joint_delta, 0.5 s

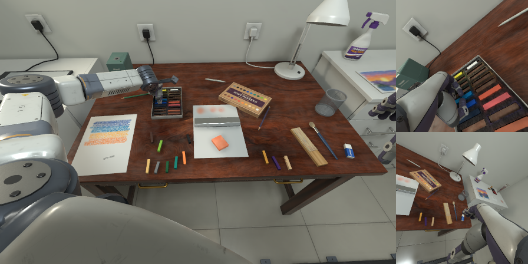R joints 111 53 -80 129 -99 94 -105, 449 -168 1080, 0 0 -100, 100 0 0, 96, tips 15 -12 123, 21 106 124, 4 106 125, -13 107 122, -28 104 102. L joints 66 66 -84 82 47 -52 68, 605 508 763, 1 0 -100, -83 -56 0, 0, tips 17 -35 106, 19 -55 108, 7 -44 67, -10 -41 59, -22 -41 53. Torso joints 620. Base. Camera 117 36 1325, 55 30 -78, 47 -88 0

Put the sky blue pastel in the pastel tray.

L496501500498499504500500t501497498i501503498m500500500r500500500l501501501 B500500500
